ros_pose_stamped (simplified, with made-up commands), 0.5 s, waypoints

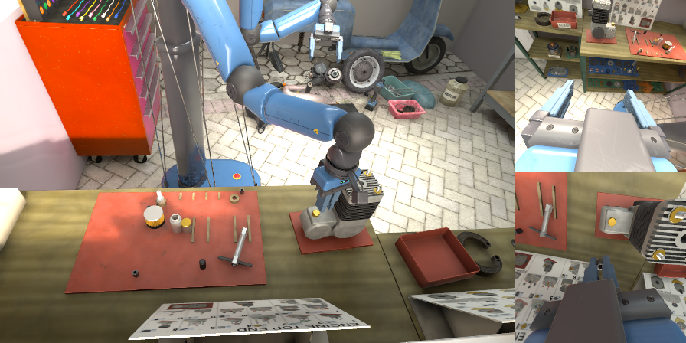R 609 -446 224, 0 0 -100, 62 78 0, 12. L 408 189 277, 33 -77 -54, -92 -39 0, 94. Base. Camera 612 -946 803, -24 65 -72, 90 43 8
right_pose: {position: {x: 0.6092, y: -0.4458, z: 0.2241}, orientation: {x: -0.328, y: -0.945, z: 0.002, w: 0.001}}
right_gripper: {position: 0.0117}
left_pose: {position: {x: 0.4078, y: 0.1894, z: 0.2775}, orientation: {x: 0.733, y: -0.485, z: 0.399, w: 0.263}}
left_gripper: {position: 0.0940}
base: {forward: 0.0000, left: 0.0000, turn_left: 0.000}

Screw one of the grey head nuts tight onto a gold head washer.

right_pose: {position: {x: 0.6556, y: -0.3796, z: 0.2556}, orientation: {x: -0.250, y: -0.968, z: 0.000, w: 0.002}}
right_gripper: {position: 0.0002}
left_pose: {position: {x: 0.4076, y: 0.1894, z: 0.2775}, orientation: {x: 0.732, y: -0.485, z: 0.399, w: 0.263}}
base: {forward: -0.0001, left: 0.0000, turn_left: 0.000}
